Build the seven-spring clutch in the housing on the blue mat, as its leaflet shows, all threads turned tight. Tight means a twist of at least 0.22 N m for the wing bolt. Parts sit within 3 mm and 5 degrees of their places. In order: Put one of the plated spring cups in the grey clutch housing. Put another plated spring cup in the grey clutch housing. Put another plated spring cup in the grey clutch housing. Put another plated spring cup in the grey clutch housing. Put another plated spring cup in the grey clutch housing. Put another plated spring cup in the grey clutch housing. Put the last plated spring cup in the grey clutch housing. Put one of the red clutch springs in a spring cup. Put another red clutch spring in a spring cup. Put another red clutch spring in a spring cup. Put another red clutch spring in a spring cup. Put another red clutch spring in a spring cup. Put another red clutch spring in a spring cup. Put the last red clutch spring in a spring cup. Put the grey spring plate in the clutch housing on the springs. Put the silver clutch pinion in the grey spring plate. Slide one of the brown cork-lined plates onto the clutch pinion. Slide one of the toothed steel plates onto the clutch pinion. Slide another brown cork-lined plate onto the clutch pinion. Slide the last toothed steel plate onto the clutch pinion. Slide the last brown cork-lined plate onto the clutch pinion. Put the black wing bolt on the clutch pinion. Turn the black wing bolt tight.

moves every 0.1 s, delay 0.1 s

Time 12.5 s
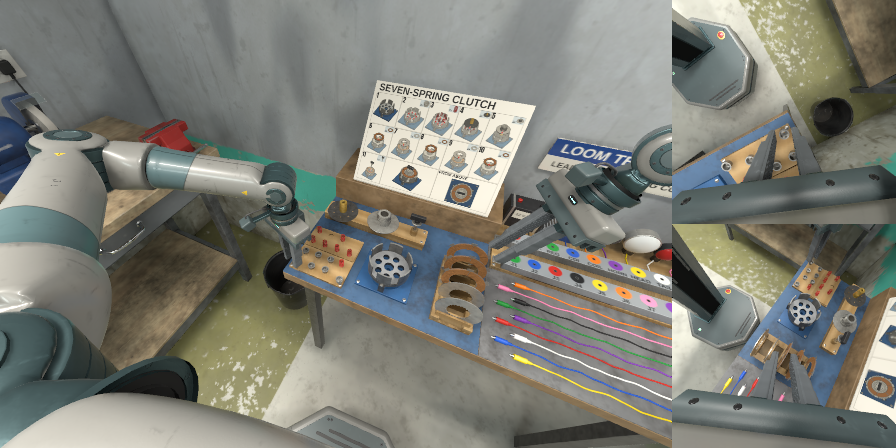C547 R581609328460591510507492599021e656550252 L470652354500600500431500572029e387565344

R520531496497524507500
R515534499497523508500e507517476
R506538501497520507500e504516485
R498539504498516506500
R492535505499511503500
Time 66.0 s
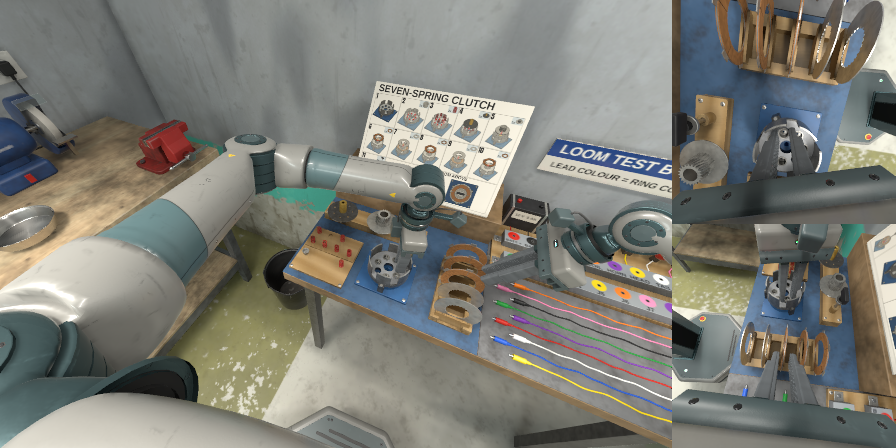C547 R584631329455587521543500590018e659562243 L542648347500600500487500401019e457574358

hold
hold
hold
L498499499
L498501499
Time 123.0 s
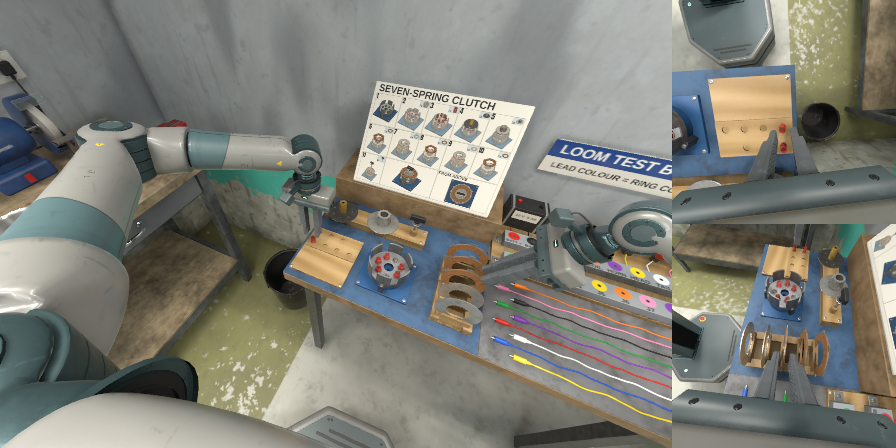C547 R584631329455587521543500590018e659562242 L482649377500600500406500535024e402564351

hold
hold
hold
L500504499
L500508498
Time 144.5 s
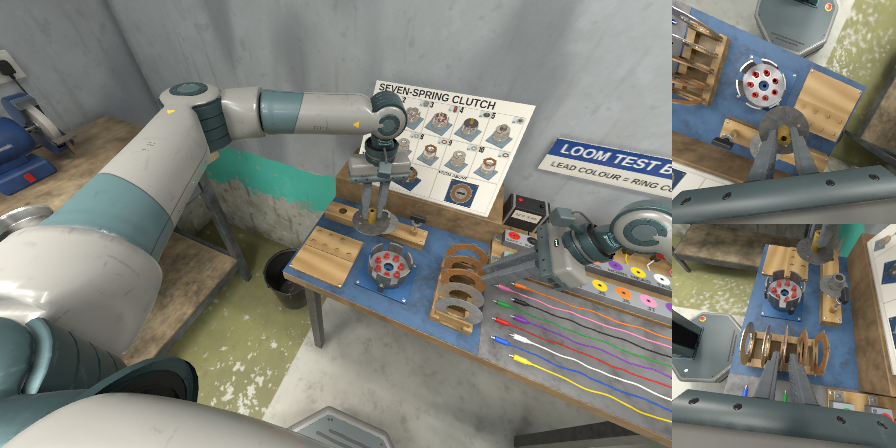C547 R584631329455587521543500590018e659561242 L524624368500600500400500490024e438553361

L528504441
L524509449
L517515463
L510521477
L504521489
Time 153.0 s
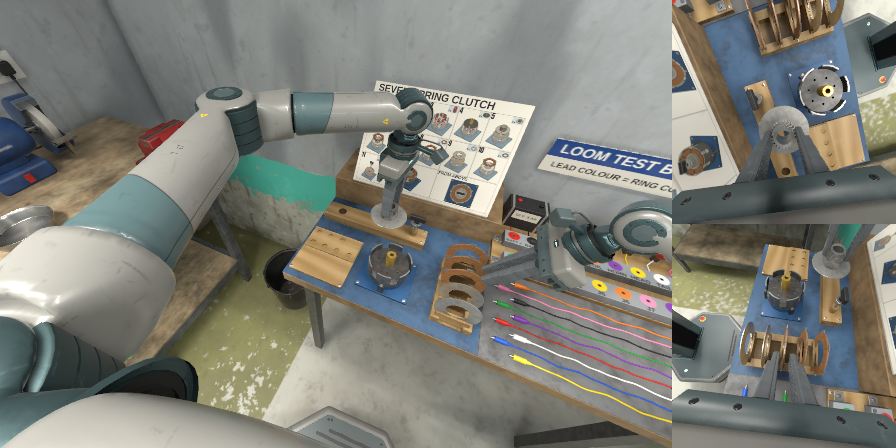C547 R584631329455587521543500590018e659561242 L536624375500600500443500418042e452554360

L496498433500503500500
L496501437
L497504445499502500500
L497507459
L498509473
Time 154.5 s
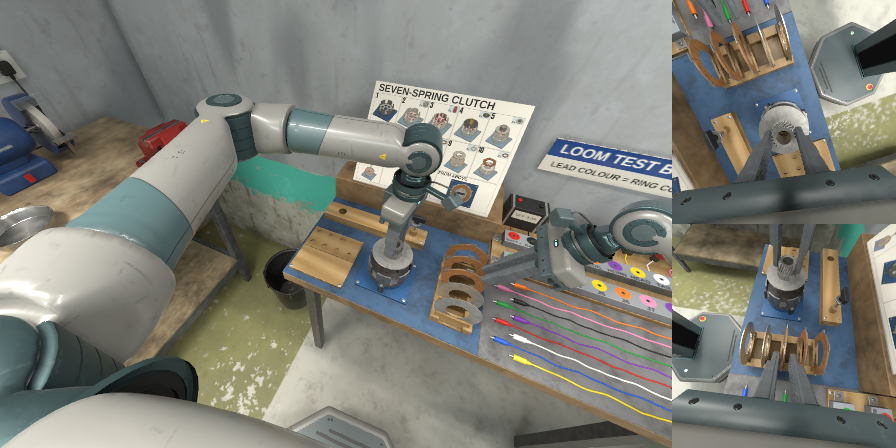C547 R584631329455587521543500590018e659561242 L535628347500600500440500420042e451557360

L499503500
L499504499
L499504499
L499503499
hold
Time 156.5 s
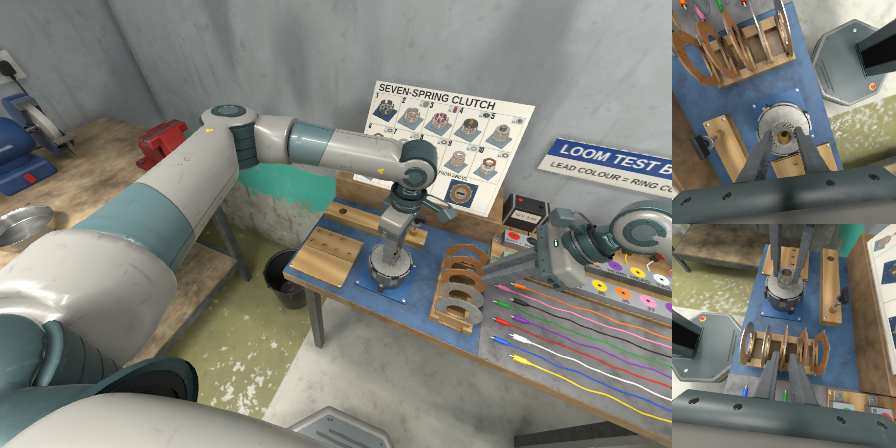C547 R584631329455587521543500590018e659561242 L535635347500600500440500420042e451562360

L499505499
L499505499
L499505499
hold
L499501499
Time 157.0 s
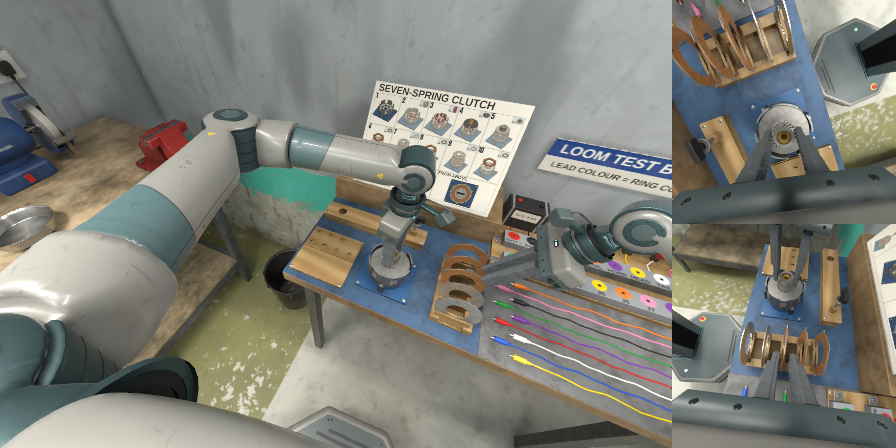C547 R584631329455587521543500590018e659561242 L535638347500600500440500420042e451563360

hold
hold
hold
R495504501 L499500499500500500511
R492509503
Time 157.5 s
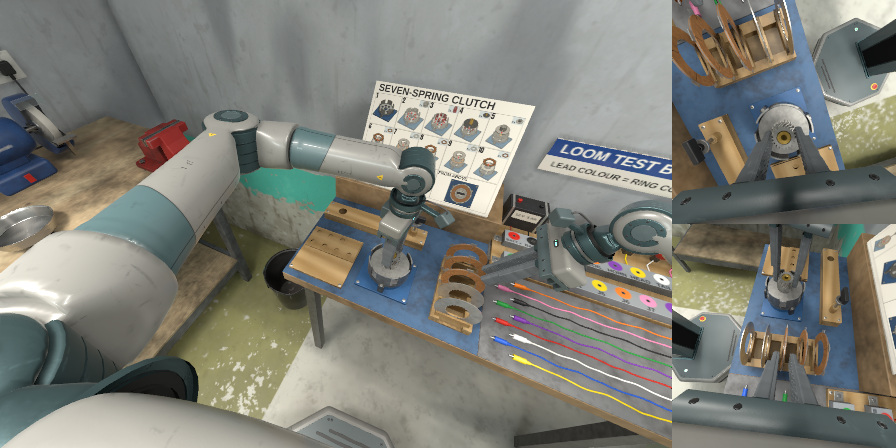C547 R584631329455587521543500590018e659561242 L535639347500600500440500420042e451564360

R489514504
R489516505 L498499500
R491512504 L498493500
R494506502500500500482 L498485500500500499507
L499476499499498497500
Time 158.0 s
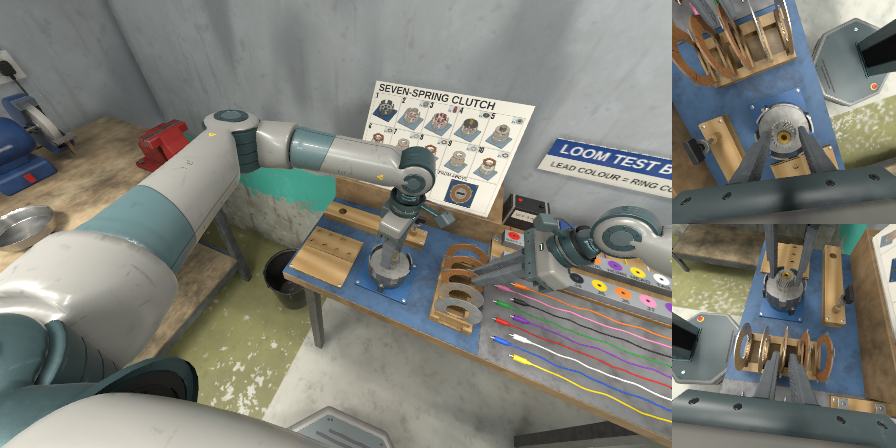C547 R581636331455587521543500590013e657564245 L535638347499600500440500420060e451564360

R498500499 L500470499499495494516e487485502
L501470499497491490500
R498499500 L502473499496488487515
R498493500 L502476498495486484500
R498484500 L502477499495485483516
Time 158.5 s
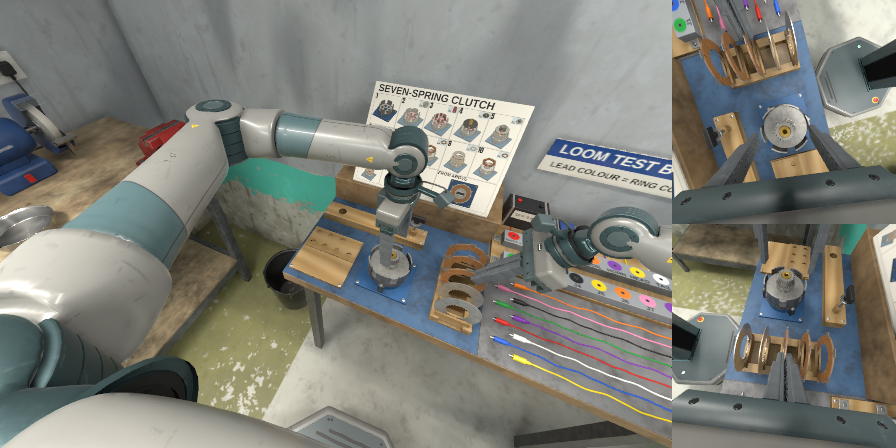C547 R581636331455587521543500590002e657564246 L535628347510599498447503415091e445560361

R499470500499500501500 L502477499495484482500
R500460500497501502500 L501477499495484482515
R500458501493503506500 L501477499495484482500
R500461502488505510500 L501477499495484482505
R499466503484505514500 L501477500495484482500
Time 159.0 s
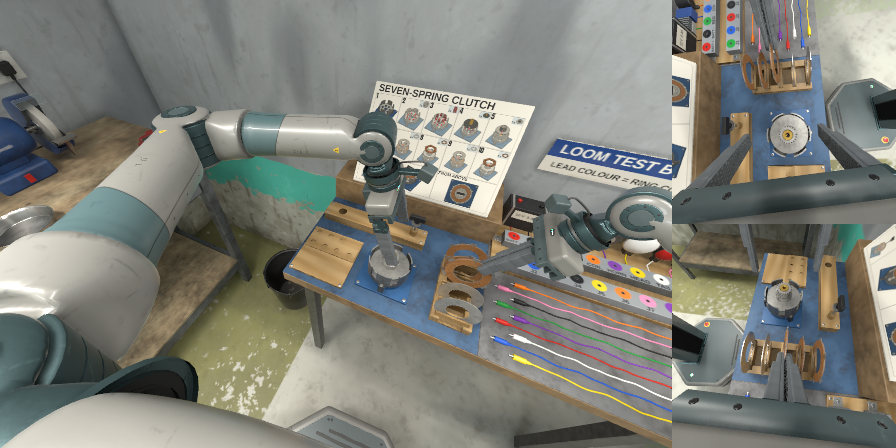C547 R581625331452586518544505590002e658561246 L536620347533594496467507406127e431562360

R498469504482506516500e494496517 L500477500494484482500
R496472505482506516500e493497519 L500476501494485482500
R493473506482506516500 L499476500495485482500
R490475507482506516500 L499475500495484482500
R487477508482506516500 L499476500495484482500
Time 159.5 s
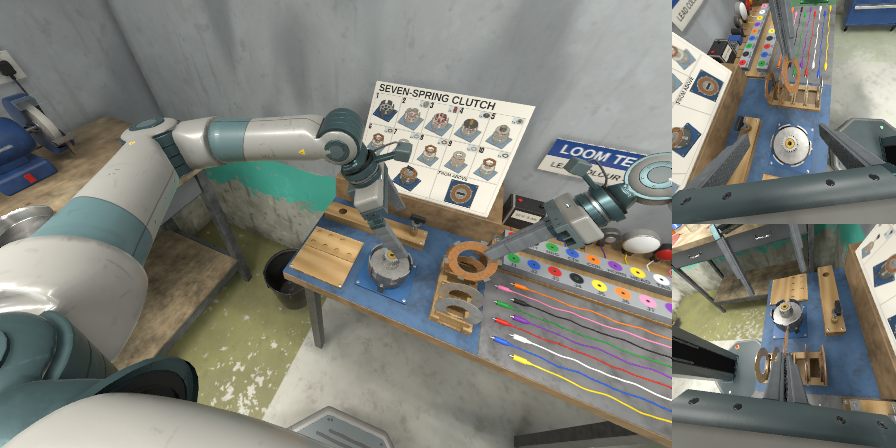C547 R581614333437577504547535581002e656559251 L537611347555584499489506401127e417566356

R485481509482506516500 L499477501495485483500
R482484509482506516500 L499479501496487485500
R480489510481507516500 L498485501497491489500
R478492510481507516500 L499491499
R477495510481507516500
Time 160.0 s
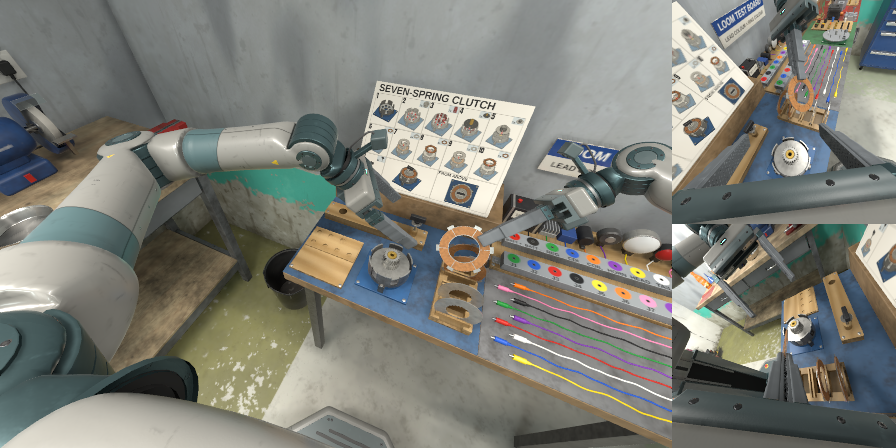C547 R575608337422562492543563565002e652562259 L537604348569572506508500400127e407570352

R476497510482506516500
R475499510482506516500
R475500510482506516500
R475500510482507516500
R475500509481507516500
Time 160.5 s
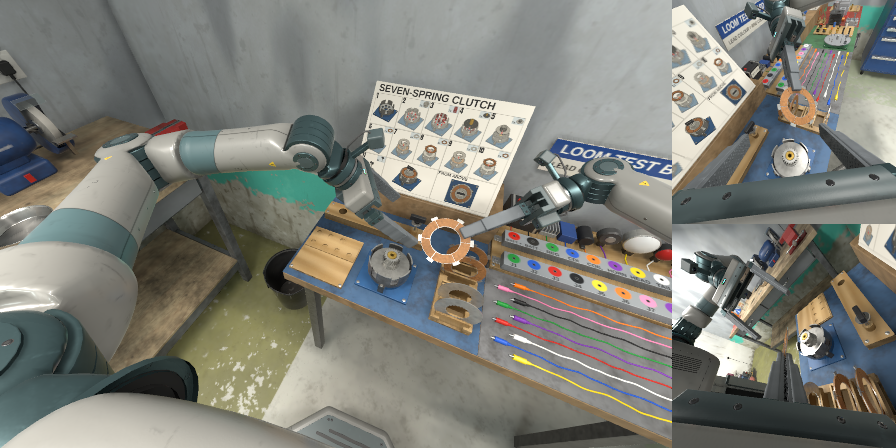C547 R566608341410541486532584544002e647570267 L536603348570571506509500400127e406571352

R474500509481507516500e485523514
R474501508481506516500
R474502508482506516500
R473502507482506516500
R471503507482507515500
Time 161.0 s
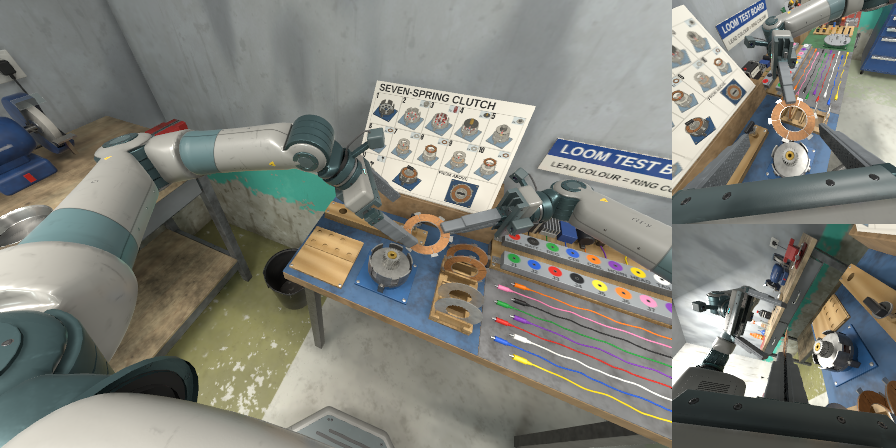C547 R556608344402518487515597519002e642578271 L537603348570571506509500400127e406571352

R469503507483506514500
R470502506487505511500 L500501499
R473501505 L500504499
R481499504 L499507499
L499508499
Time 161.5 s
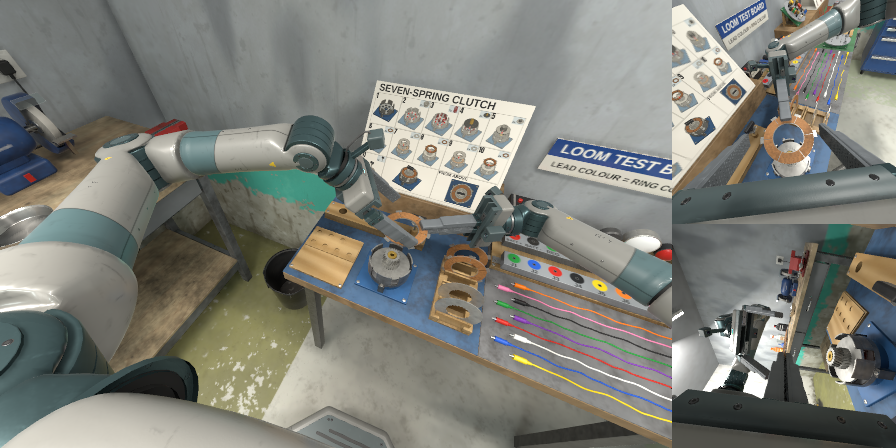C547 R545609347400501492501600501002e637588273 L537604348570571506508500400127e406571352

hold
hold
hold
hold
hold
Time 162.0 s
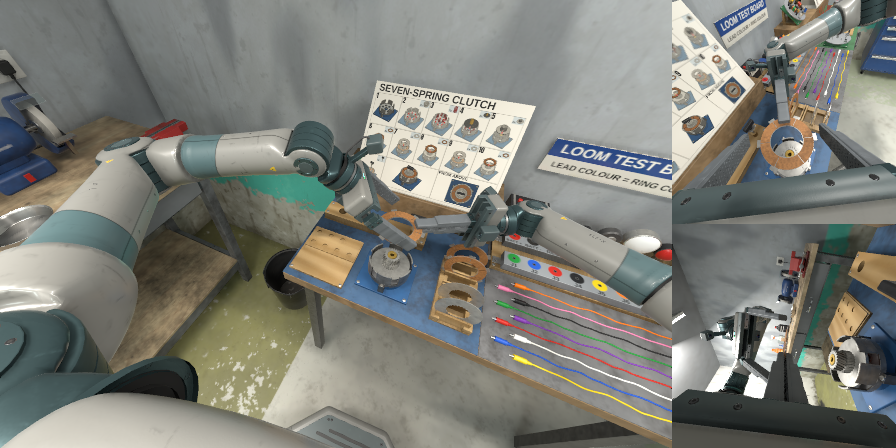C547 R543609348400500492500600500002e636589274 L536606348570571506508500400127e406573351

hold
L501499498
hold
hold
hold
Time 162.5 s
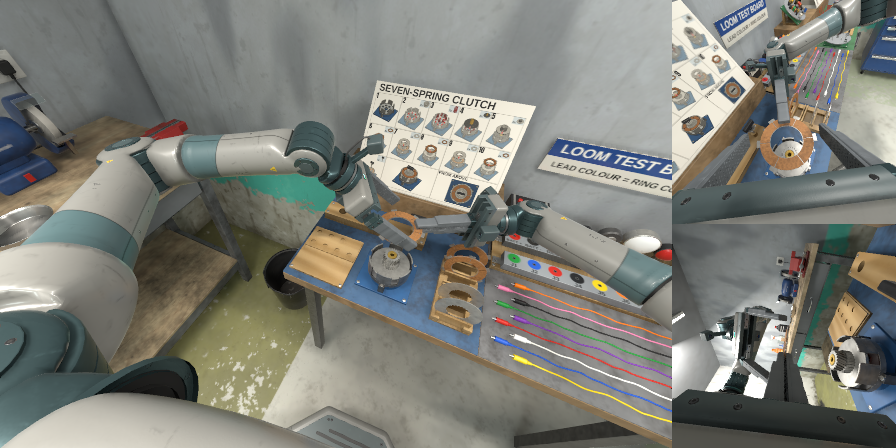C547 R543609348400500492500600500002e636589274 L537606348570571506508500400127e406573351

hold
L501504497e502501500
L502507496500501500500e502502500
L502508496
hold
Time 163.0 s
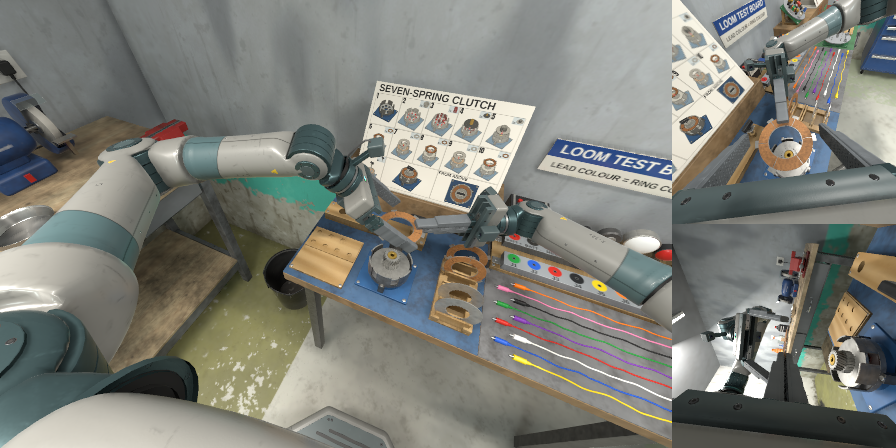C547 R544609348400500492500600500002e636589274 L537607347571571506508500400127e406573351

hold
hold
L500499498500500500476
hold
hold
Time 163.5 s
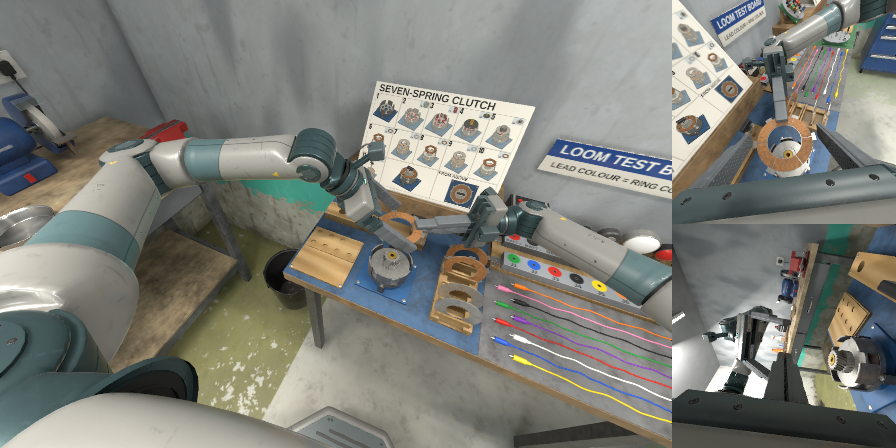C547 R543610348400500492500600500002e636589274 L537609347570571505508500400111e406574351

hold
hold
hold
R499499499500500500516
hold
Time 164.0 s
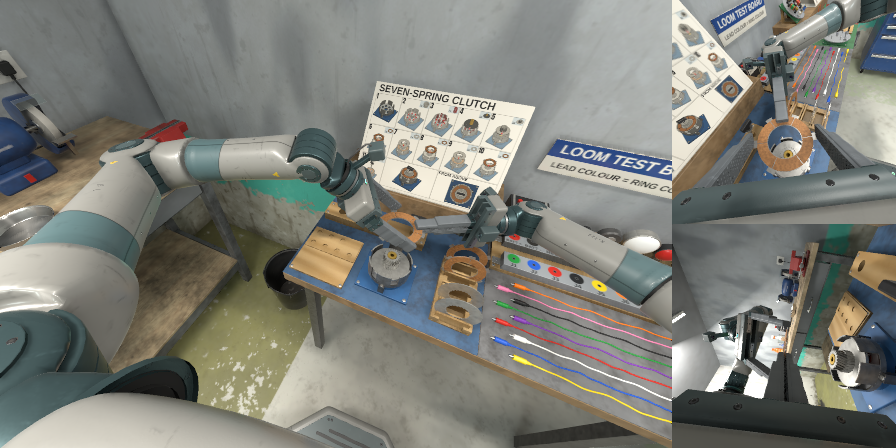C547 R544610348400500492500600500002e636589274 L537608347570571505508500400111e406574351

L500499499
R500500499
R504500499
R511499500
R521499500502500498500
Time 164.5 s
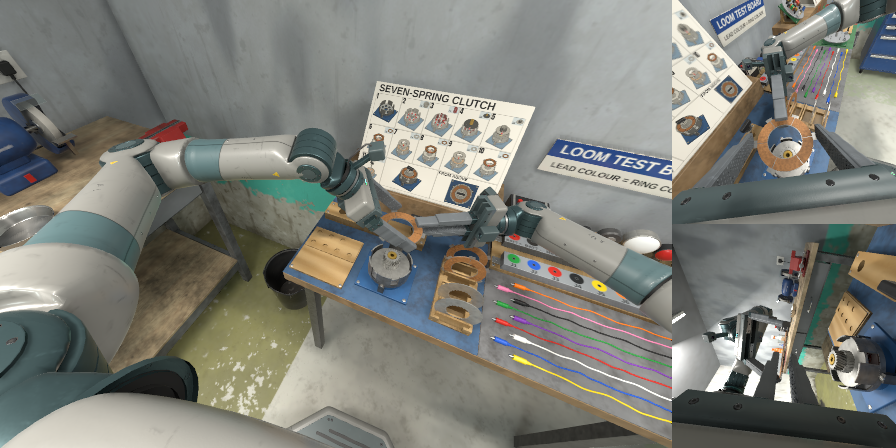C547 R544610348400500491500600500018e635589274 L537608347570571505508500400111e406574351

R531500500506498495500
R536502497510497491500
R535504493514495488500
R531505487517494485500 L500503499
R526506480519493484500 L499509499
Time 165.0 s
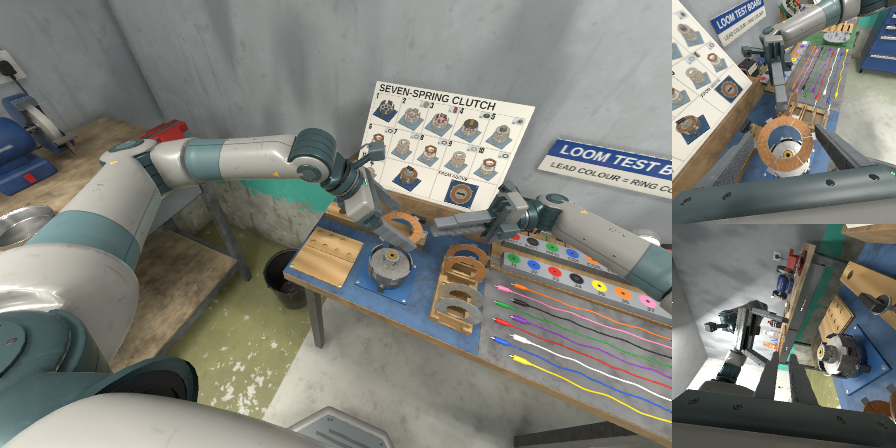C547 R555611347401510489509599511018e638586273 L537608347570571505508500400111e406574351

R521506475520493483500 L499519499
R518506472520493483500e520475483 L499529499
R516506471520493483500 L499536499
R515506471520493483500 L499541500
R514507470519493483500 L499542500501499500500
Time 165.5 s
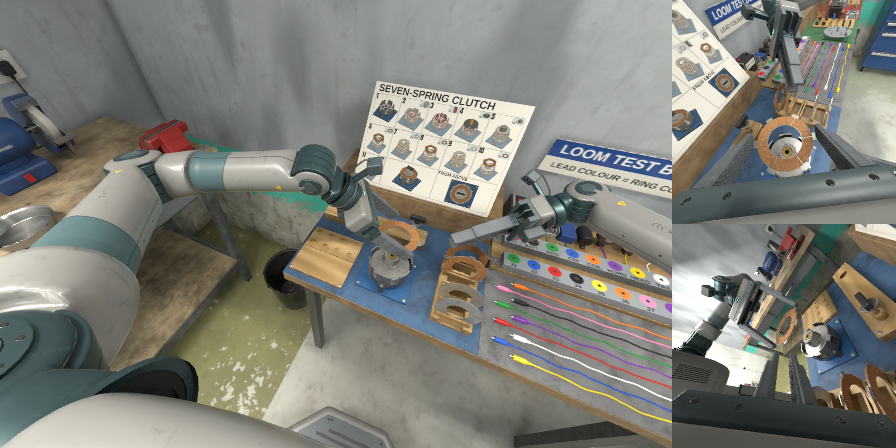C547 R563613338407534486527589537018e645576267 L537617347570571505508500400111e406578350

R514506471519493483500 L499543500e499523492
R514506471519493483500 L499539499
R514505471520493484500 L499534499
R514506472520493484500 L499528499
R515505472520493484500 L500522499
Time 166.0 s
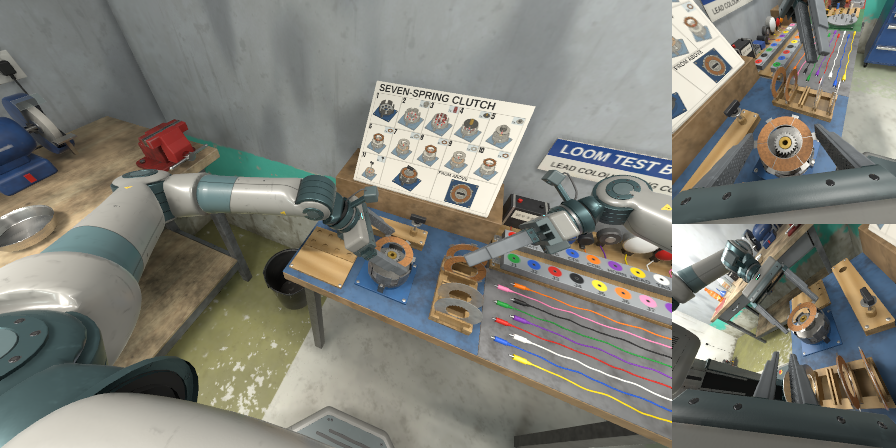C547 R569616328418557491541568560018e653568256 L537633347570571506508500400111e405587347

R515505472519493483500 L500515499
R515504473519493483500 L499509499
R515505473519493483500 L499504499
R514505473519493483500e511485467
R513507474520493483500e510487466
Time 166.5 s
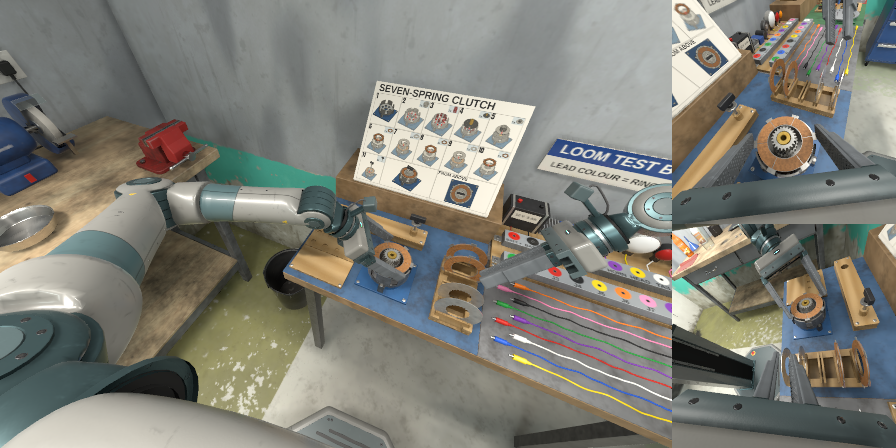C547 R574618318433575501546541579018e659562243 L537638347570571506508500400111e405591346

R511510475519493483500e509489468
R507516479519493484500e507495472
R501524486518494484500
R496527493515495487500
R491526499511496491500
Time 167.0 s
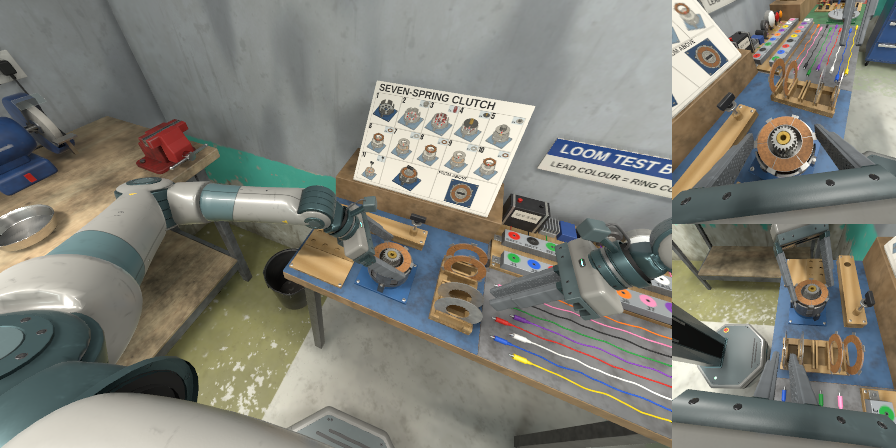C547 R578624310450585516545509589018e662558231 L537638348570571506508500400111e405591346

R491520501
R493512501
hold
hold
hold
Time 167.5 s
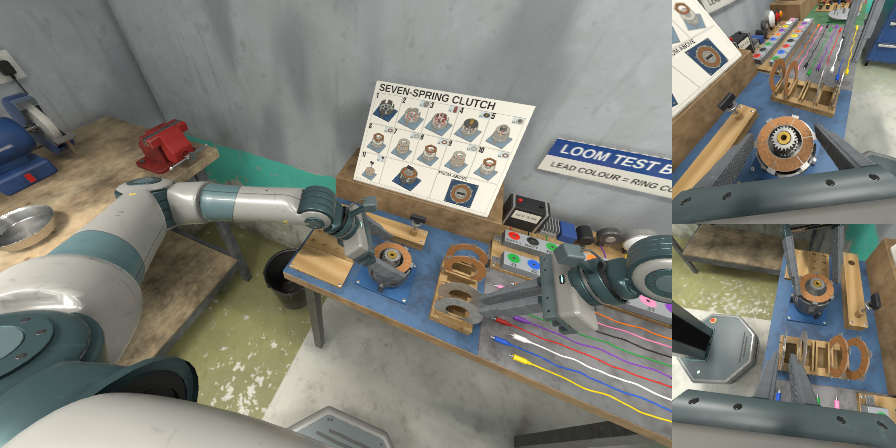C547 R576630310455587521543500590018e662561232 L537638348570571506508500400111e405591346

hold
L499500499
L499502500
L499504500
L499505500
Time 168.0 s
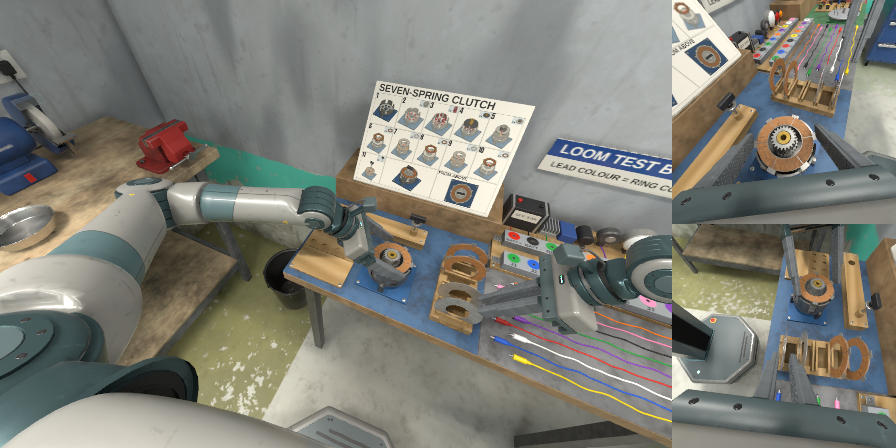C547 R576630310455587521543500590018e661561232 L537638348570571506508500400111e405591346

L499506499
L499506499
L499506499
L499505499
L499505499
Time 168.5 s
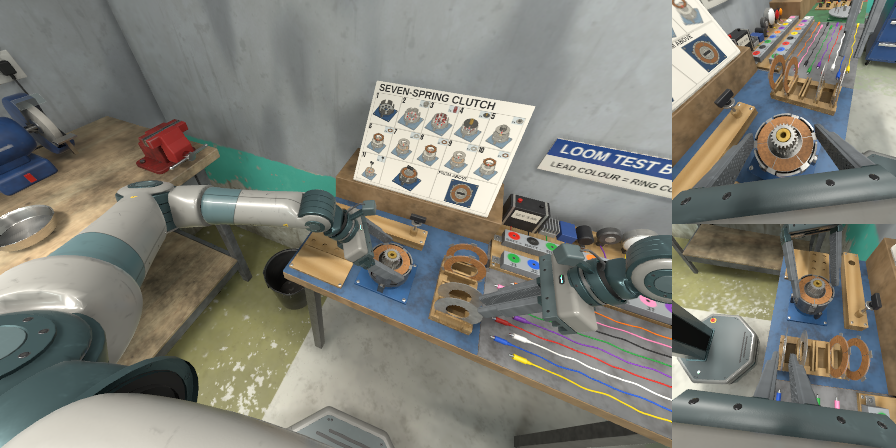C547 R576630310455587521543500590018e661561232 L537641348570571506508500400111e405592345

L499505499
L499504499
L499503499
hold
hold
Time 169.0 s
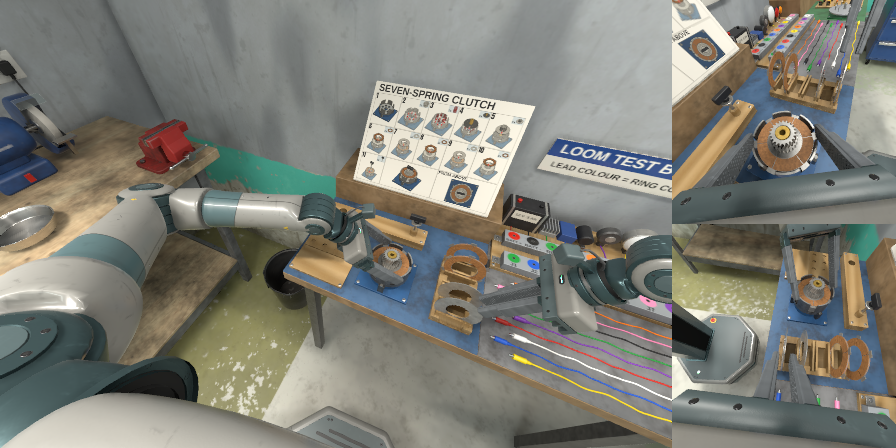C547 R576630310455587521543500590018e662561232 L537643348570571506508500400111e405593344

hold
hold
R496506501 L500500499500500500512
R492511503
R489516504
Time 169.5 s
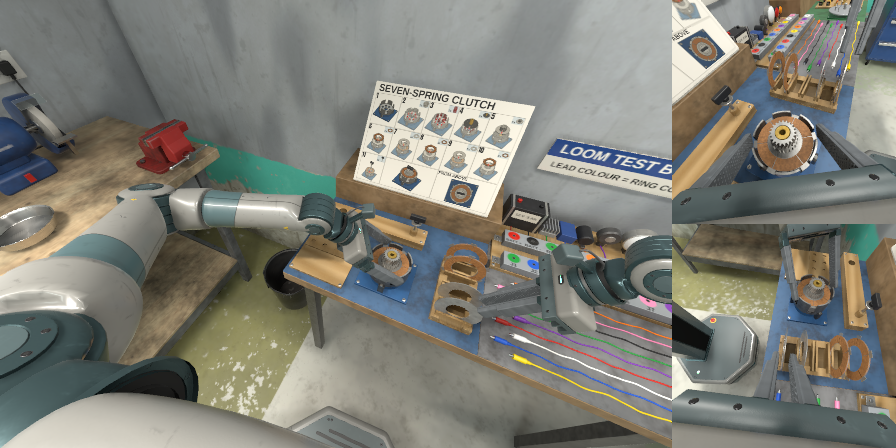C547 R575631310455587521543500590018e661561232 L537643348570571506508500400123e404593344

R489517505 L499497500
R492513503 L499491500
R495508502500500500482 L499481499e501488505
R498502500 L500466499e501480509
L500451499500500500494e502471512
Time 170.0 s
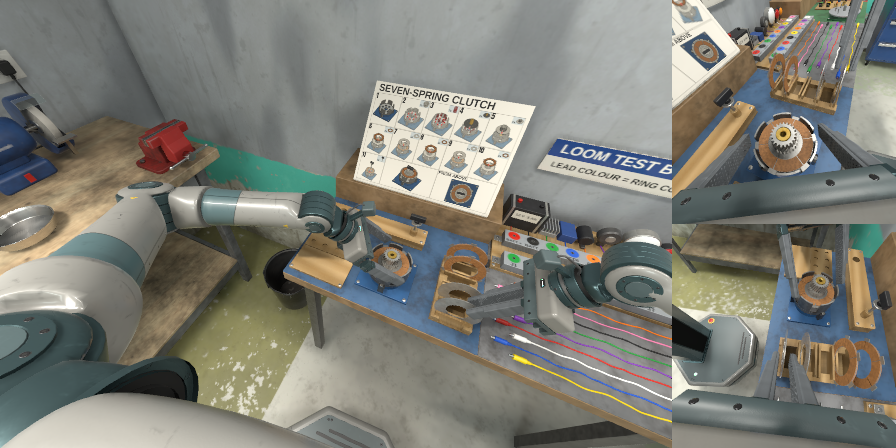C547 R572636312455587521543500591004e660565236 L537640348570571506508500400123e405593345

L499438499e503465514
R499498499 L499429500e503460515
R499492499 L499427500e504460514
R499484499 L499431500e504461513
R500470500499501501500 L499443499e504467510
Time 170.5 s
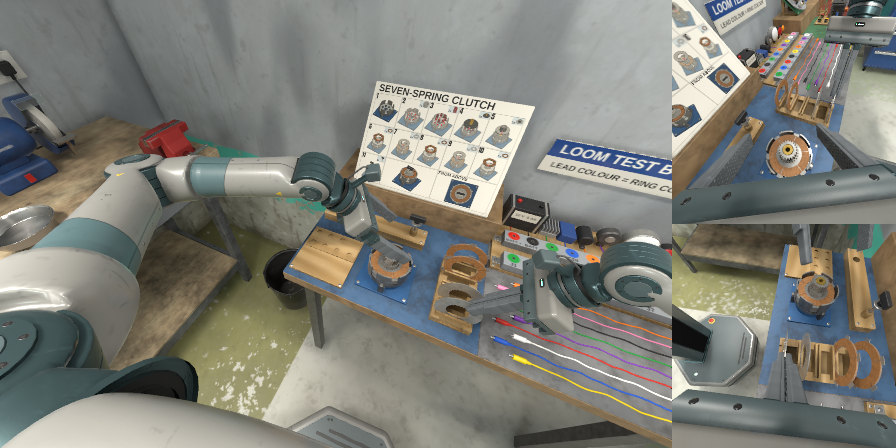C547 R572636312455587521542500591001e660565236 L537617348570571506509500400117e405580350

R500460500497501503500 L498457499
R501457502493503506500 L499473499
R501459504488504510500 L499486499
R500465506484506513500e499489509
R499467508482506516500
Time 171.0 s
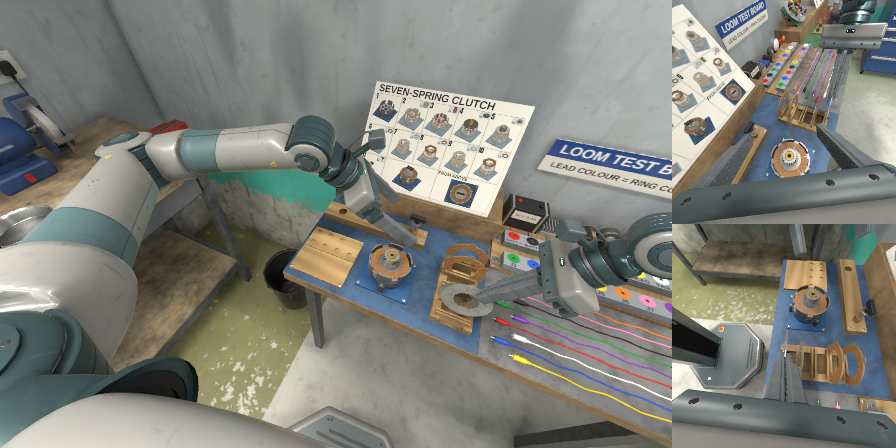C547 R573622313450585516545510589001e661560237 L537603348570571506508500400117e406571352

R497470510482506516500
R495472512482506516500
R493475515482506516500
R491478517481506516500
R489482520481506516500
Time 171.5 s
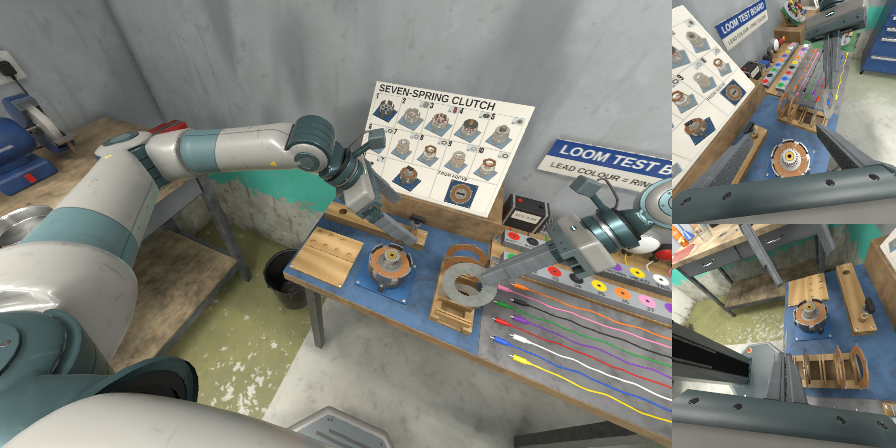C547 R572612317434575501547541579001e659558242 L537603348570571506508500400117e406570352

R488485522482507516500
R486490524482507516500
R486494525482507516500
R485496525482507516500
R484499525482506516500e483520531
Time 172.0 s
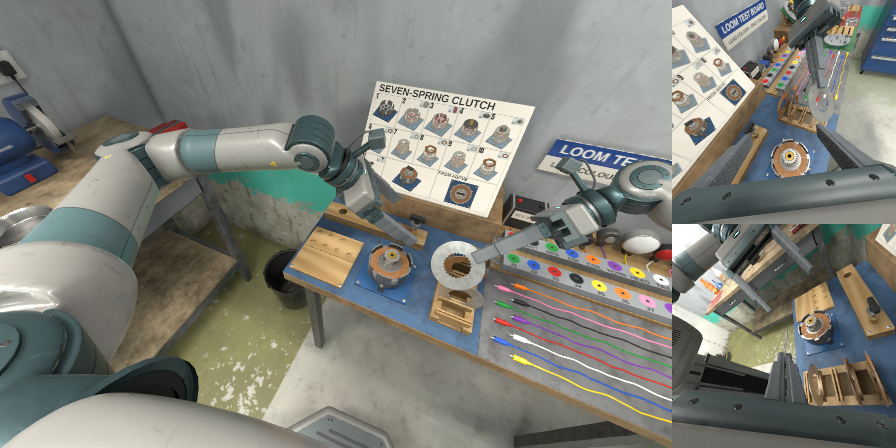C547 R567608326419558490541568561001e655563253 L537603348570571506508500400117e406570352

R484499525482506516500
R484500525482506516500
R484500525482507516500
R483501524481507516500
R482501523481507516500
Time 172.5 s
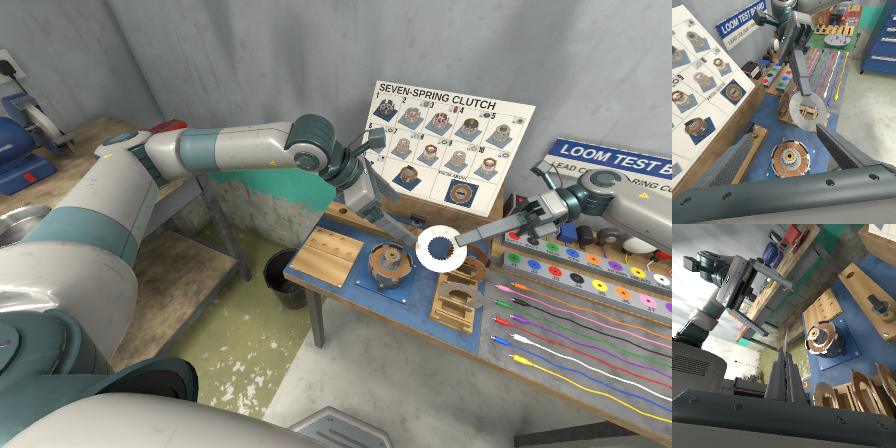C547 R561607336408536486529587539001e649571263 L537603348570571506508500400117e406570352

R481501522481507516500
R479501520482507516500
R477502518482507515500
R472503515482506515500
R469503513483506514500
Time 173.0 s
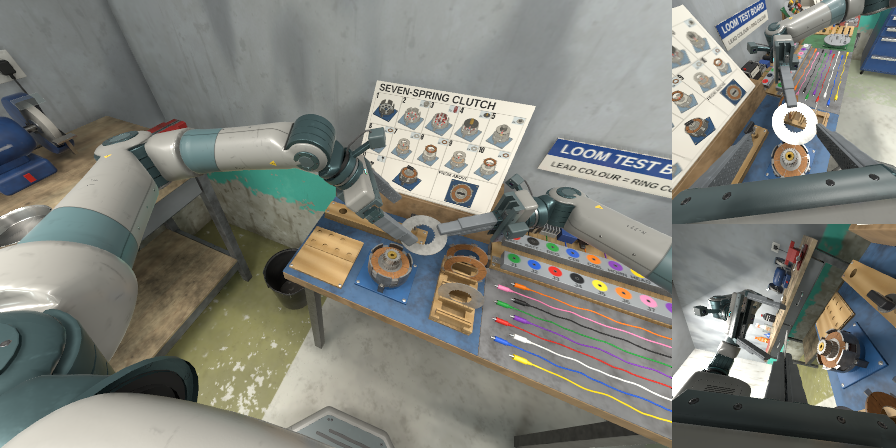C547 R554608344402513488512598514001e642581270 L537603348570571506508500400117e406570352

R469502510488504511500 L499502499
R473501507492503507500e486513510 L499505499
R481499504 L499507499
L500507499
L500505498
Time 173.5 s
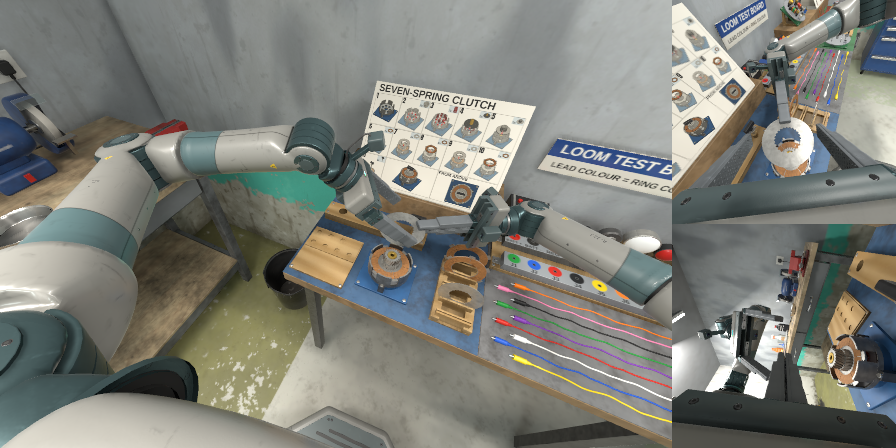C547 R544609348400500492500600500001e636589274 L537605348570571506508500400117e406571352

L500503498
R500499499
hold
hold
L501504498
